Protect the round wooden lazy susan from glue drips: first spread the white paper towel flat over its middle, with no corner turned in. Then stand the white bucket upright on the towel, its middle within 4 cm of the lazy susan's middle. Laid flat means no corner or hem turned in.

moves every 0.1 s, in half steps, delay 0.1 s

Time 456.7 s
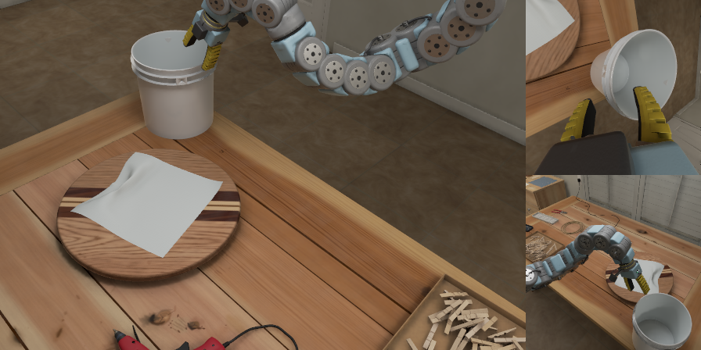C542 R468677563465588533440452564065e530652519

hold
hold
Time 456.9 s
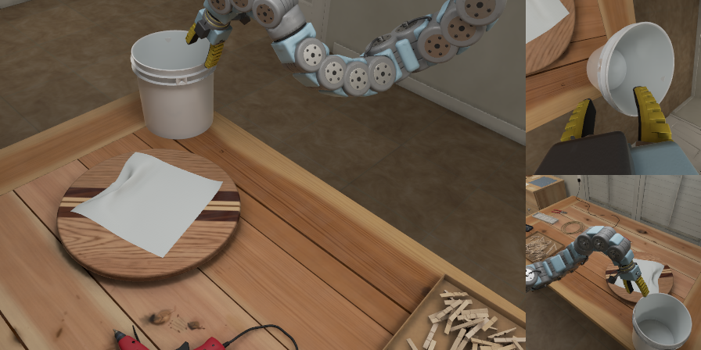C542 R468677564466587534440451563065e530653519

hold
R502518507
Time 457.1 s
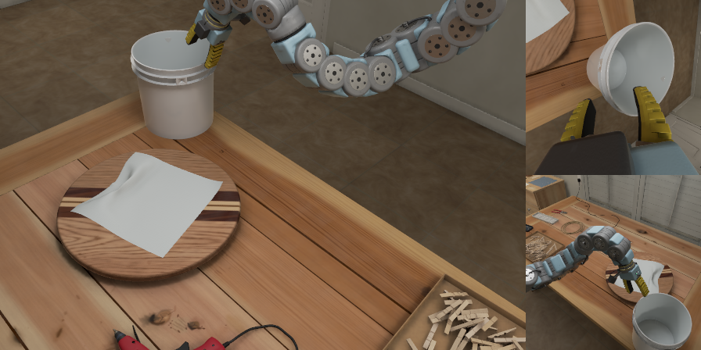C542 R468677564466587535440451563065e530653518

R503536511
R504548514
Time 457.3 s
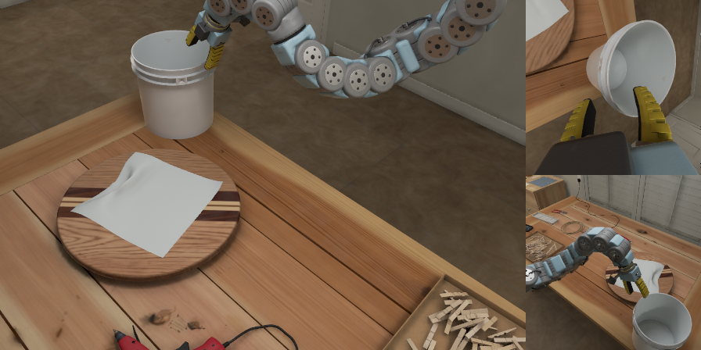C542 R468680565466587535440451563065e531656519

R498550511501500501500
R495546512
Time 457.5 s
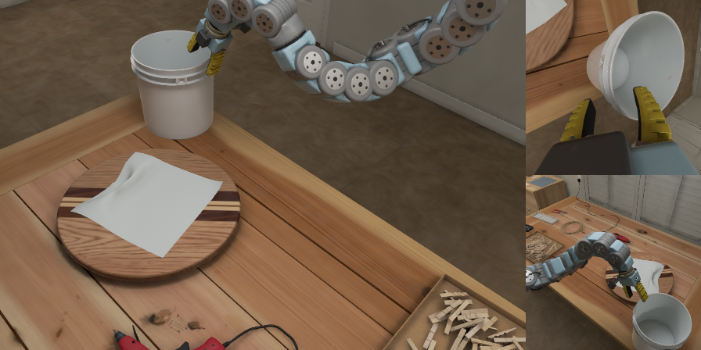C542 R468686566466587535440451563065e532660519

R492544509
R492544509
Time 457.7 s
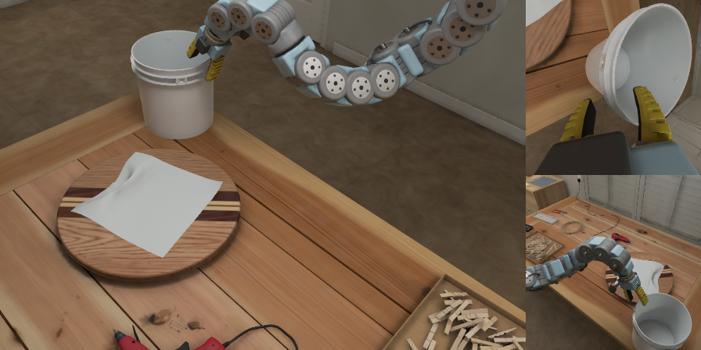C542 R467691568466587535440451563065e532663520

R493544507
R493540507
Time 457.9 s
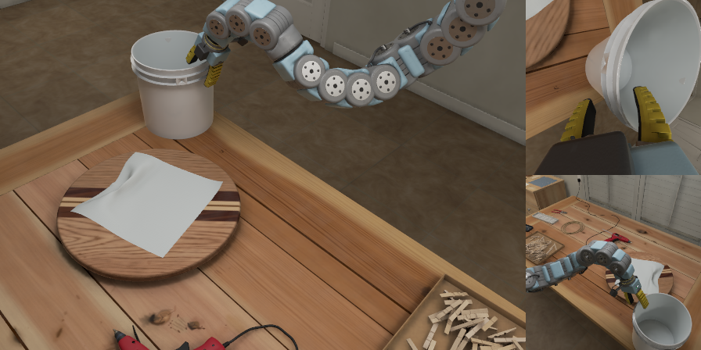C542 R467696568466587535440451563065e533666521

R493534507
R496520504e505504507
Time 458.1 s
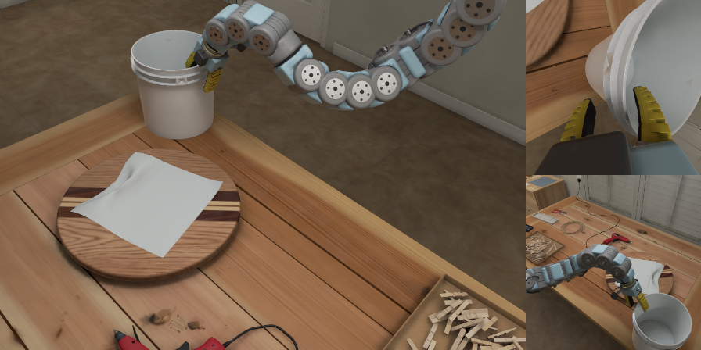C542 R466700569466587536440451563065e533669523

Re506496500
hold
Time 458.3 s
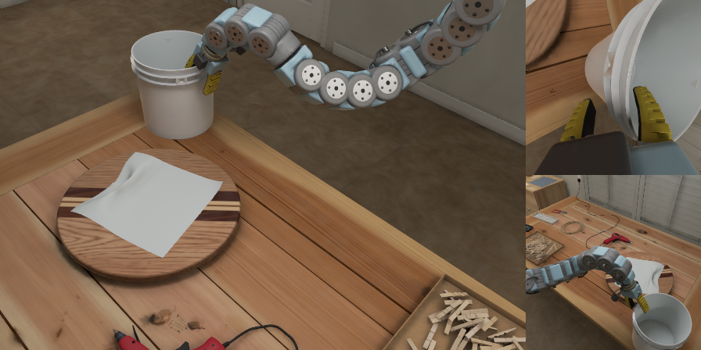C542 R466701569466587535440451563065e534668523

R500500500500500500460
R499500501500500500460
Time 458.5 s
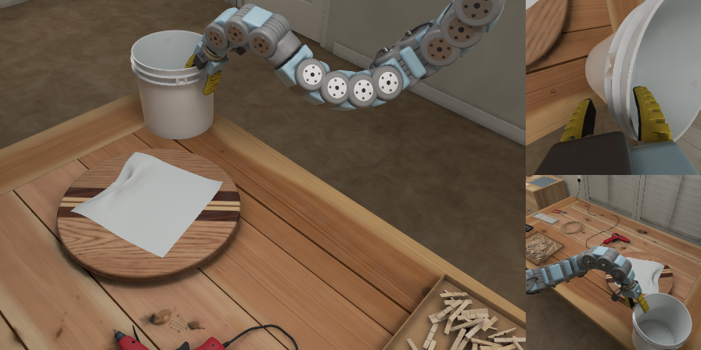C542 R466701569466587535440451563064e534669522

R500500500500500500460
R500500500500500500460
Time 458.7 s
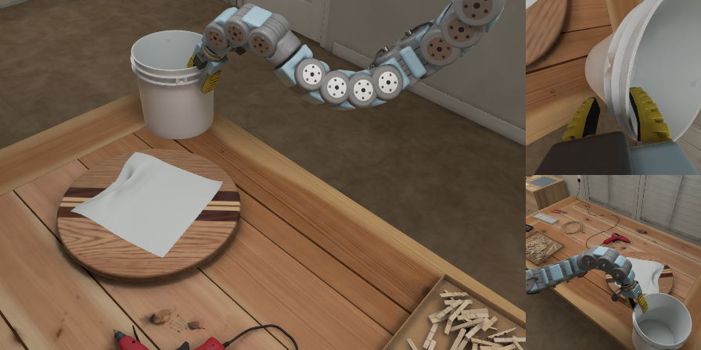C542 R466701569466587535440451563033e534668523

R500500500500500500467
hold
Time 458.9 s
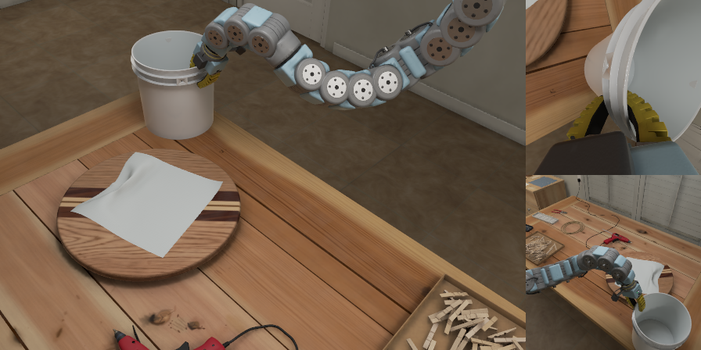C542 R466701569466587535440451563007e534669523

hold
hold
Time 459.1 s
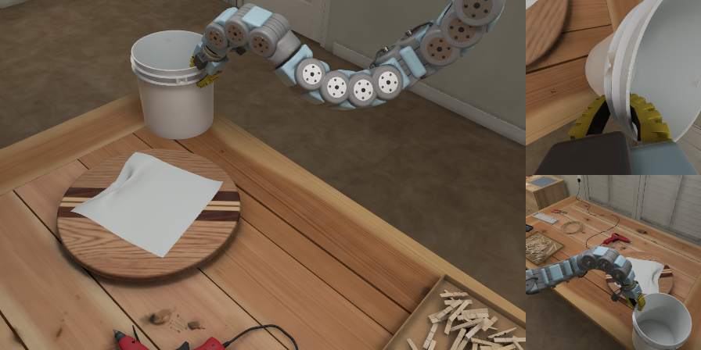C542 R466701569466587535440451563007e534668523

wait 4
R499496501
hold
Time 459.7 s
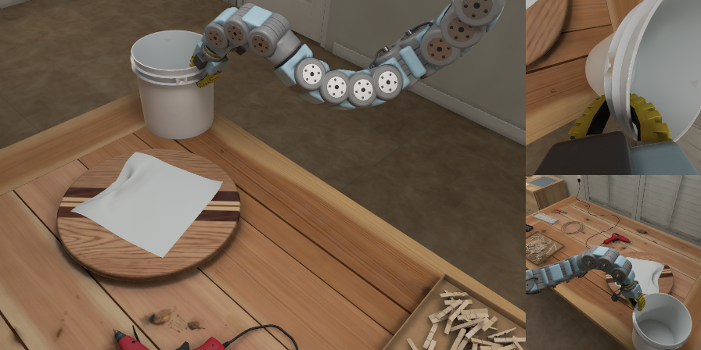C542 R466701569466587535440452563007e533668523

hold
hold
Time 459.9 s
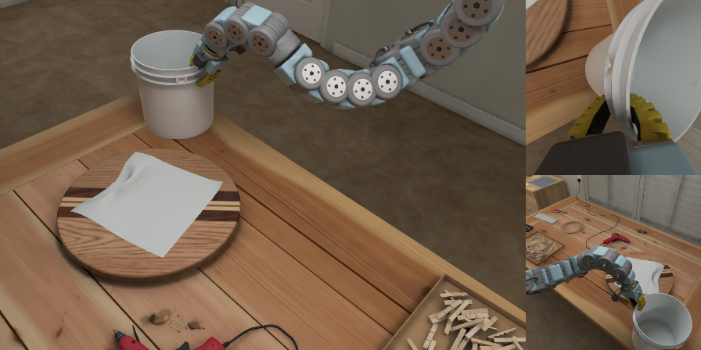C542 R466701570466588535440452563007e533668523

R499478499
R499456499
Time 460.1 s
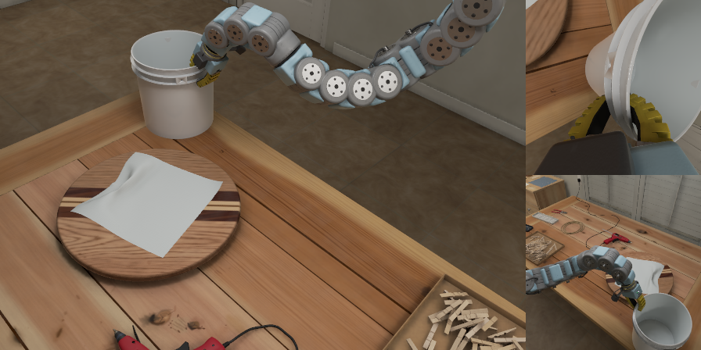C542 R466700569467588535439452563006e533667523

R497436500
R499426499
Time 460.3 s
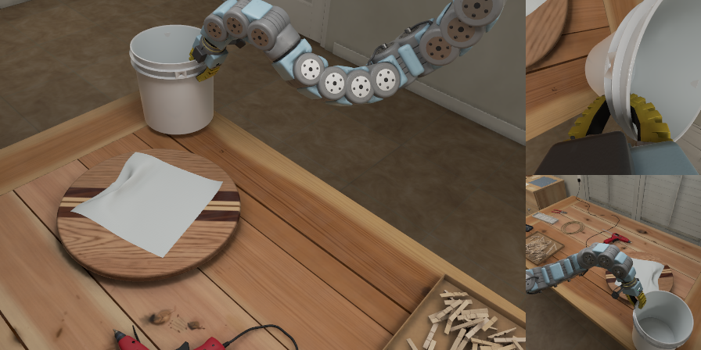C542 R466693569467588535439452564006e531663524

R497420489503496503500
R496422475503494503500
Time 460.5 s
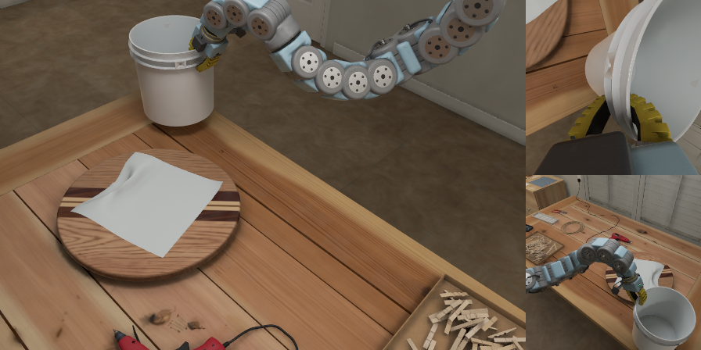C542 R466684569467588535439452563006e530657524

R498438448500490503500
R496456424500486503500e514470445
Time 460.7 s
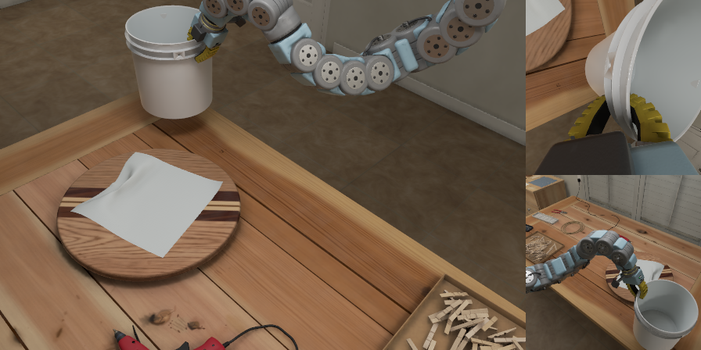C542 R465677564465588533437452561006e529653521

R496476405501484501500
R495490397501482501500
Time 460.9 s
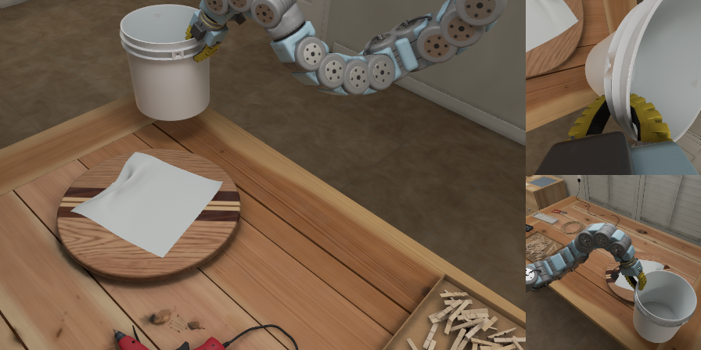C542 R465674553463588531433452557006e531650514

R495498394501482501500
R495498397501482501500
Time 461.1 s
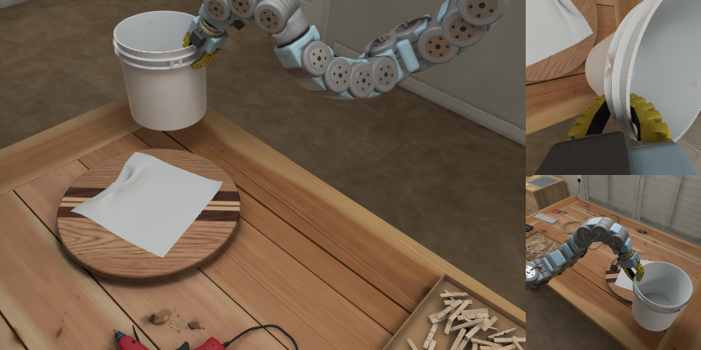C542 R464675542462588529429452552006e533650507

R495498397502482504500
R495498397502482504500
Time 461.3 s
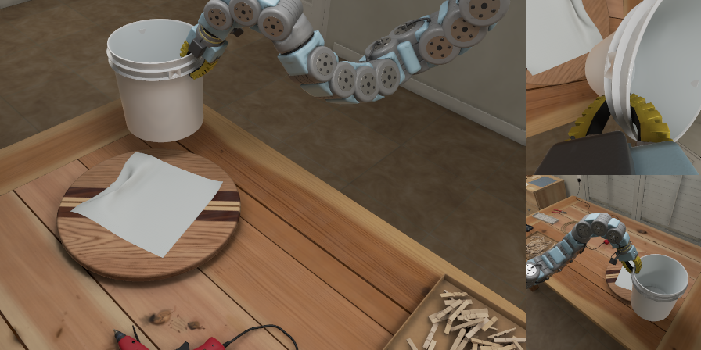C542 R464674531459587526426451547006e535650500

R495498397500482503500e514504443
R493496397500480503500e511502448
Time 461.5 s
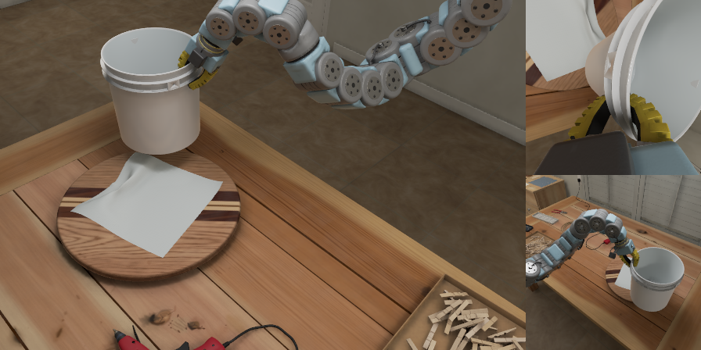C542 R464675519457587523423451542006e536650494

R494498396500480503500e514500451
R495498397500482503500e514496457
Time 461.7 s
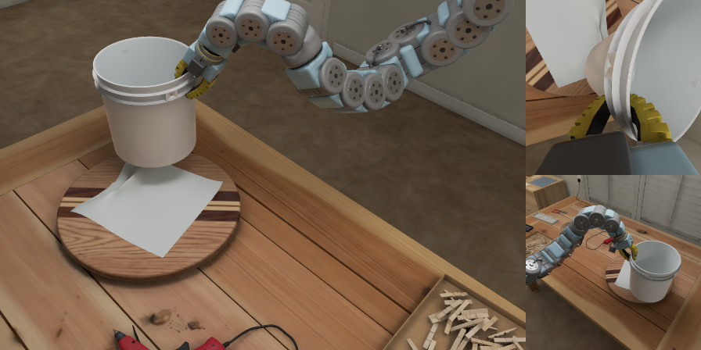C542 R463675508456587520420451536006e538650489

R495498397500482503500
R496502400500482503500
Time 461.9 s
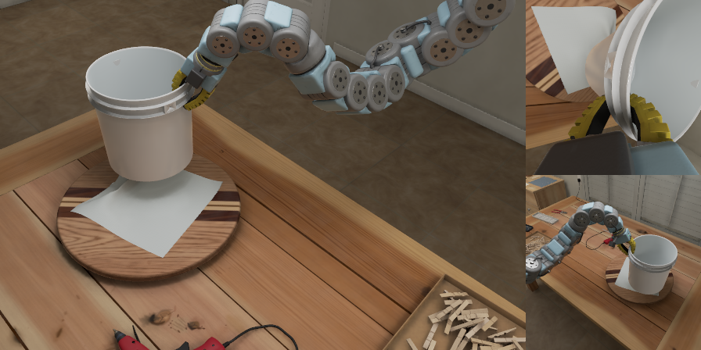C542 R462675496455587518418451530006e539649485

R497516417499484504500
R498534436499488504500
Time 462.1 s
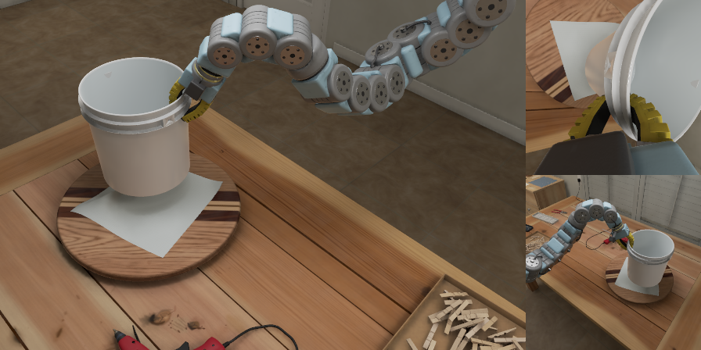C542 R462676487453587515417451525006e540650482

R499546465500494503500
R499548489
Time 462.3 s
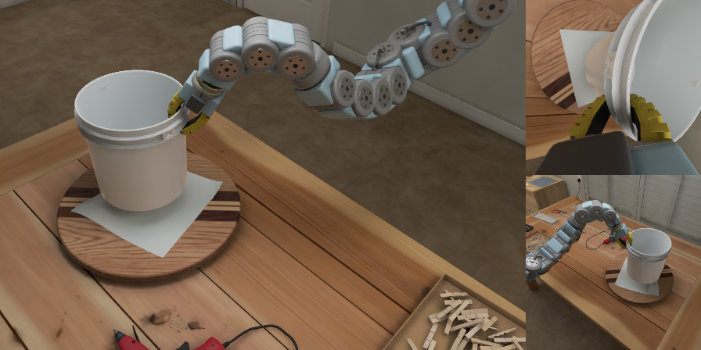C542 R462681482453587513416451523006e541653480

R500544500
R500538503501500501500
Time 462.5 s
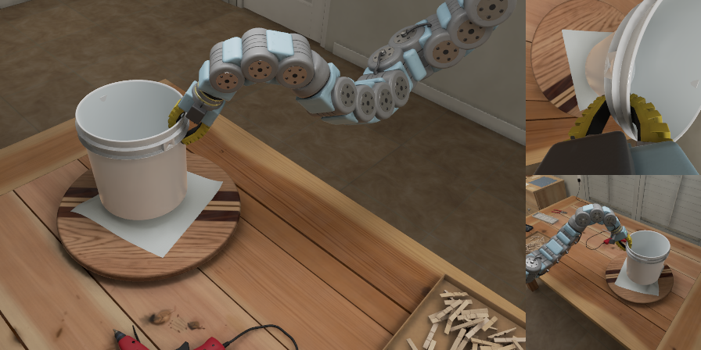C542 R462686482453587513416451523006e542657479

R500530500
R500522500
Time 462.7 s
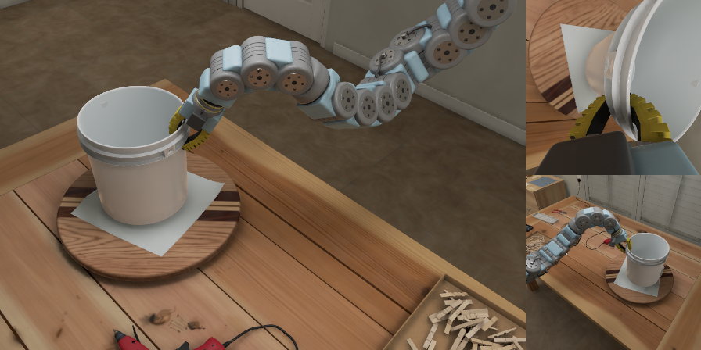C542 R462690482452587513416451523006e543659479

R500510500
R499502501
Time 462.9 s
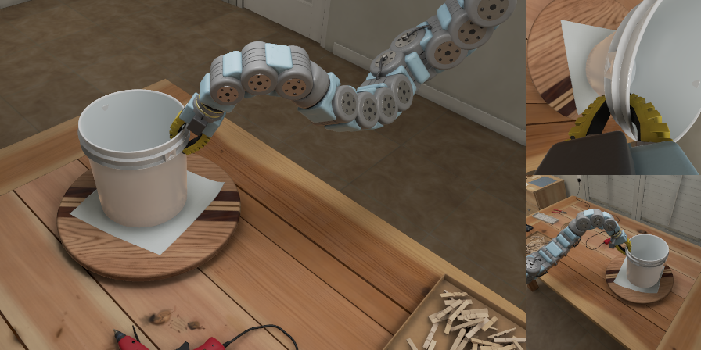C542 R462691482452587513416451523006e543660479

hold
hold
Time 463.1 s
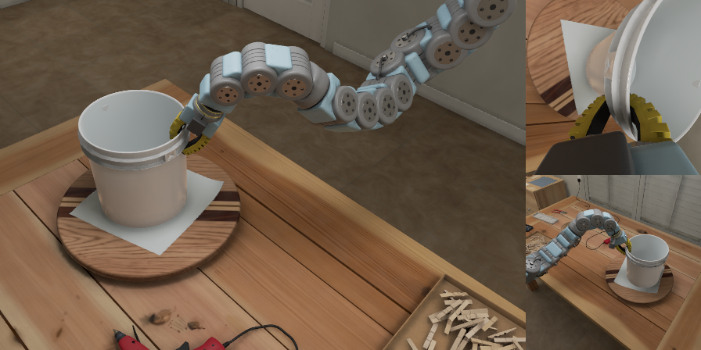C542 R462692482453587513416451523006e543660479

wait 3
R500500500
hold
hold
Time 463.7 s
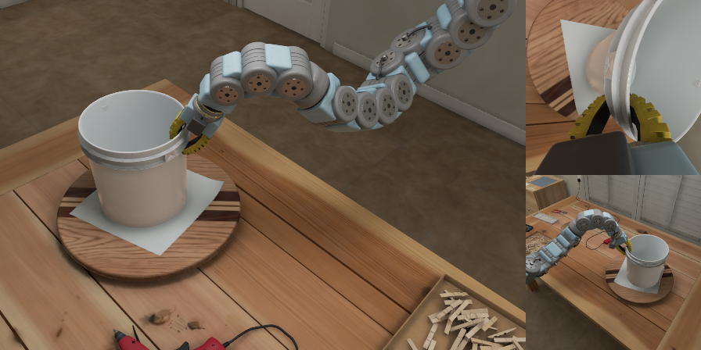C542 R462692482453587513416451523006e543661479

hold
R499500501500500500540
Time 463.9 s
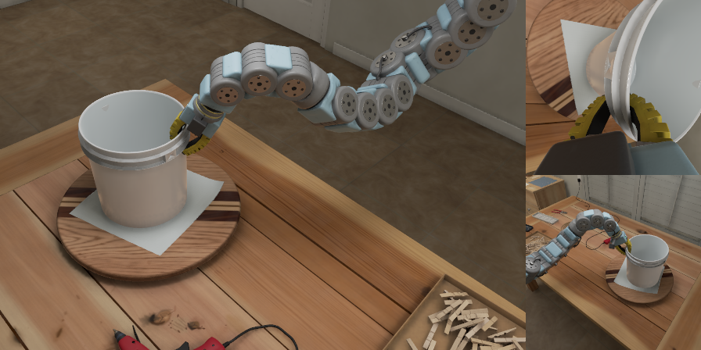C542 R462692482453587513416451523006e543661479

R499500501500500500540
R500500500500500500540
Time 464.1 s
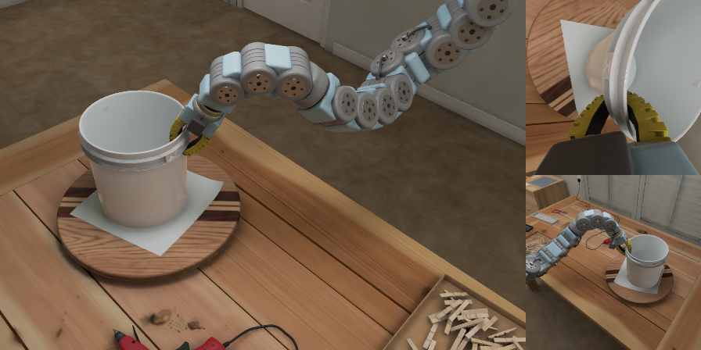C542 R462692482453587513416451523030e543660479

R501502499500500500534
hold
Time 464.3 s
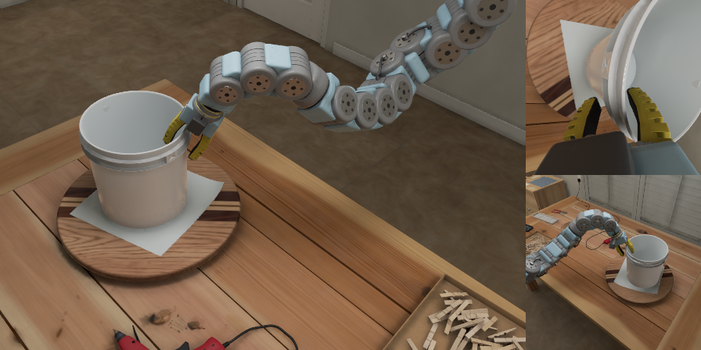C542 R462692482453587513416451523064e543661479

hold
hold
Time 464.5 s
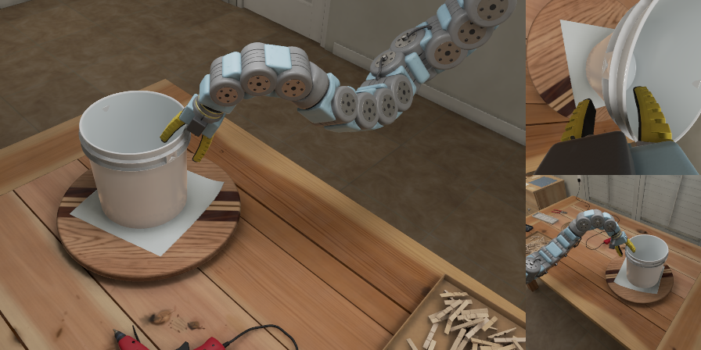C542 R462692482453587513416451523065e543661479

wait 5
R501492499
R507472498
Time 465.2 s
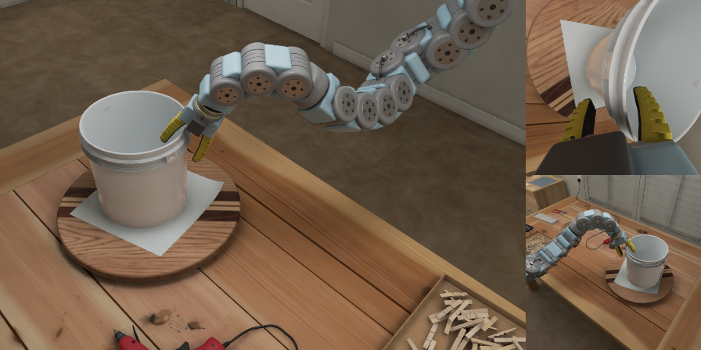C542 R462691482453587513416451523065e543660479

R511450497
R515434495
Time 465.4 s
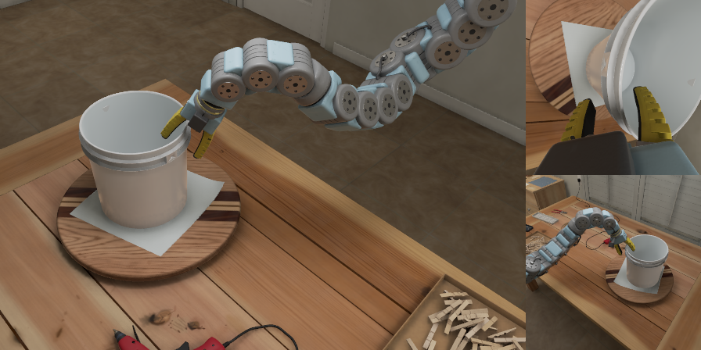C542 R463686482453587513416451523065e544657478

R518424495
R521422495
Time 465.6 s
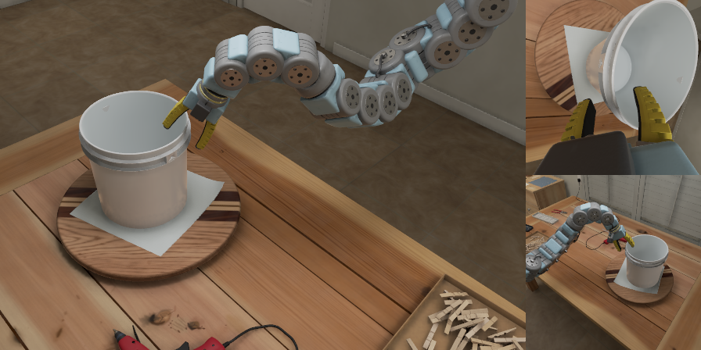C542 R465678481452587513416451523065e544652476

R518424495e501442499
R515434495e508444509
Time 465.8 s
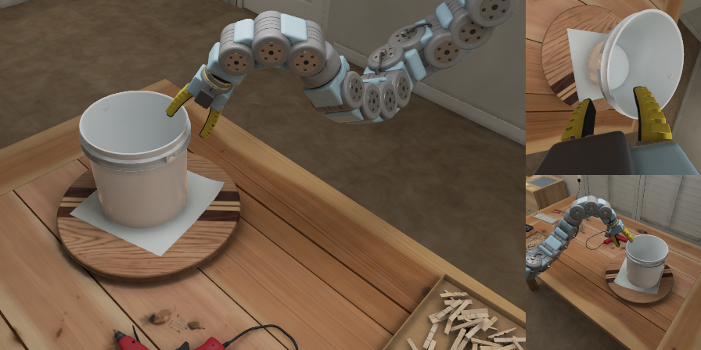C542 R467669481452587513416450523065e544646476

R514456499500500500500e508458515
R507478501
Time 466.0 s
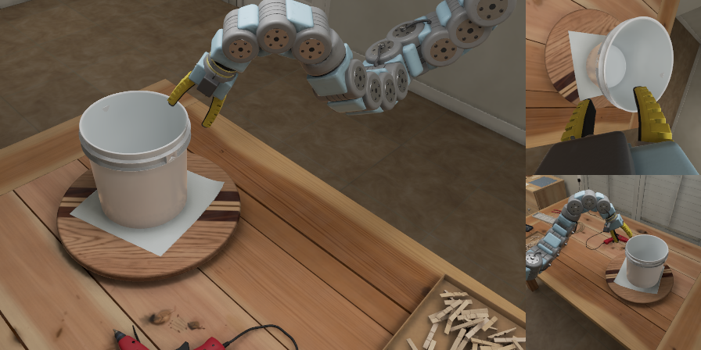C542 R469664480452587513416450523065e545641477

hold
R499498499
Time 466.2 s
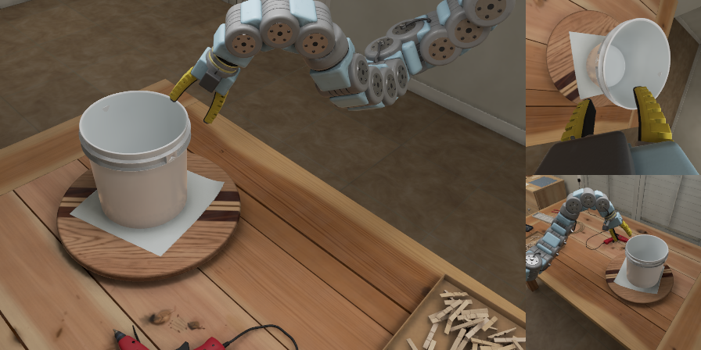C542 R469663480452587513416450523065e546641478

hold
hold
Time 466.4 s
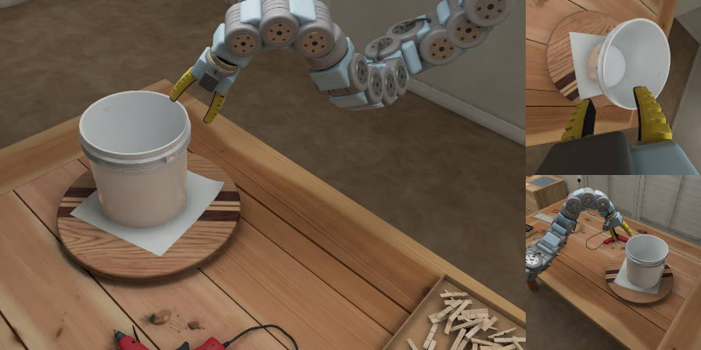C542 R469663480452587513416450523065e545641478

hold
hold
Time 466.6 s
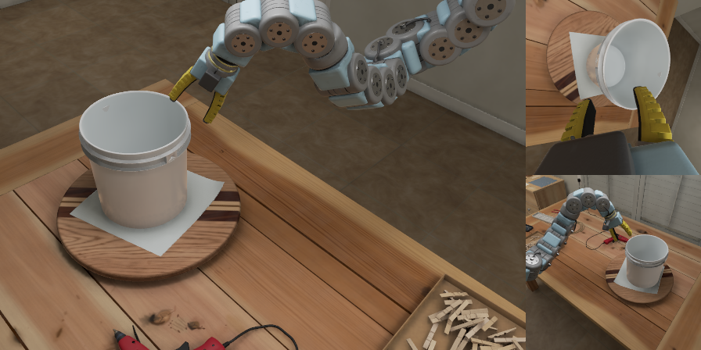C542 R469663480452587513416450523065e545641478

hold
hold
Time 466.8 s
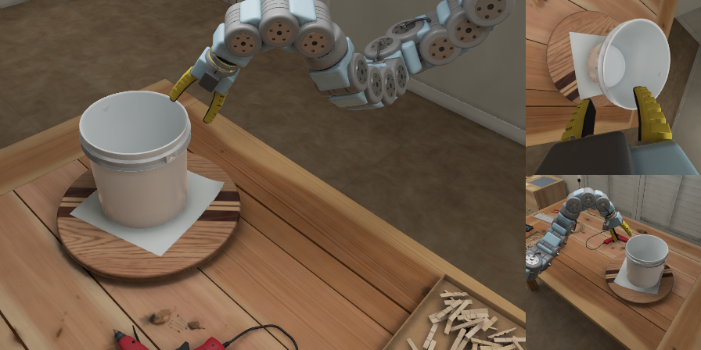C542 R469663480452587513416450523065e545640478

hold
hold
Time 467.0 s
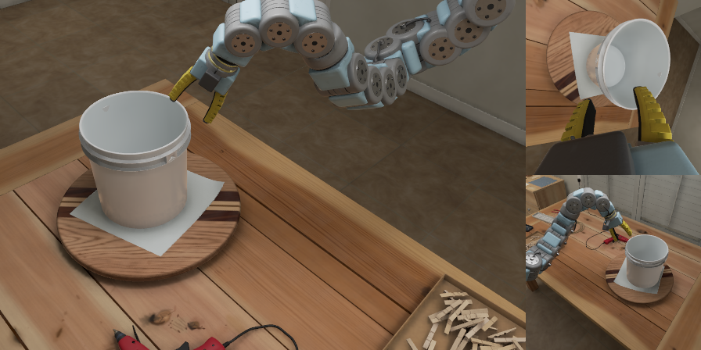C542 R469663480452587513416450523065e545641478

done
